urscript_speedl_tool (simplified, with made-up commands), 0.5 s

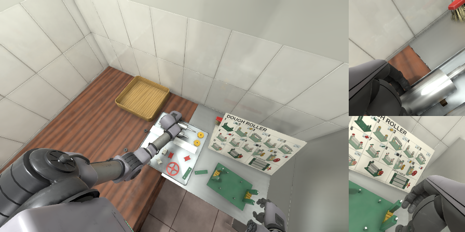R 369 720 -94, 0 100 0, 68 0 73, 31, tips 15 24 124, 23 70 125, 5 70 125, -13 70 122, -33 71 109. L 22 906 412, 0 100 0, -47 0 -88, 37, tips 14 -16 124, 22 -68 126, 5 -68 125, -11 -40 63, -27 -38 57. Base. Head 43 63. Camera 939, 0 89 45, 100 0 0

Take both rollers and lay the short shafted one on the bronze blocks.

right: speedl(in_tool([0.000, 0.000, 0.000, 0.00, 0.00, 0.00]), a=5)
right: rq_move(172)
right: set_thumb([0.000, 0.000, 0.000])
right: set_index([0.000, 0.000, 0.000])
right: set_middle([0.000, 0.000, 0.000])
right: set_ring([0.000, 0.000, 0.000])
right: set_little([0.000, 0.000, 0.000])
left: speedl(in_tool([-0.001, 0.010, -0.026, 0.00, 0.00, 0.02]), a=5)
left: rq_move(196)
left: set_thumb([0.000, -0.001, -0.002])
left: set_index([0.000, 0.002, -0.001])
left: set_middle([0.000, 0.000, 0.000])
left: set_ring([0.000, -0.001, -0.008])
left: set_little([0.000, -0.001, -0.006])
set_base([0.000, 0.000, 0.000])
set_head([0.00, 0.00])
